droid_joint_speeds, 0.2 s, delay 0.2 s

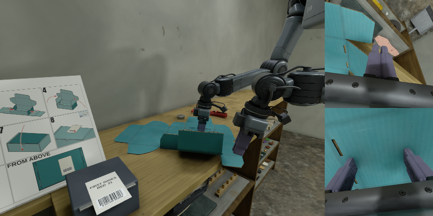R joints 13 -7 -33 68 5 -78 24, 461 -2 16, 9 1 -100, -8 100 0, 90. L joints -27 -1 2 118 -4 -77 7, 327 250 78, 24 0 -97, -9 100 -2, 4. Torso joints 718. Base. Camera 416 756 349, 29 -92 -28, -95 -30 -1

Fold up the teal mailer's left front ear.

[0.00, 0.00, 0.00, -0.01, 0.00, 0.01, 0.00, 0.04, 0.05, 0.01, -0.04, -0.27, 0.07, 0.22, -0.03, 1.00, 0.002, 0.000, 0.000, 0.00]
